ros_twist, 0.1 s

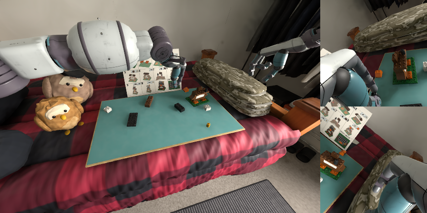R 668 -566 241, -1 0 -100, 98 22 -1, 27, tips 21 25 153, 22 91 155, 9 55 93. L 761 -187 178, 7 -7 -100, -70 71 -9, 2, tips 21 -40 153, 24 -71 155, 9 -55 79. Camera 263 -13 481, 73 -12 -68, -16 -99 0

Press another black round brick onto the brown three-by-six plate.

right_twist: {linear: {x: 0.000, y: 0.000, z: 0.000}, angular: {x: 0.00, y: 0.00, z: 0.00}}
right_gripper: {position: 0.027}
right_thumb: {thumb_x: 0.000, thumb_y: 0.000, thumb_z: 0.000}
right_index: {index_x: 0.000, index_y: 0.000, index_z: 0.000}
right_middle: {middle_x: 0.000, middle_y: 0.000, middle_z: 0.000}
left_twist: {linear: {x: -0.012, y: -0.235, z: -0.008}, angular: {x: -0.04, y: -0.05, z: -0.33}}
left_gripper: {position: 0.000}
left_thumb: {thumb_x: 0.000, thumb_y: 0.000, thumb_z: 0.000}
left_index: {index_x: 0.000, index_y: 0.000, index_z: 0.000}
left_middle: {middle_x: 0.000, middle_y: 0.000, middle_z: 0.000}
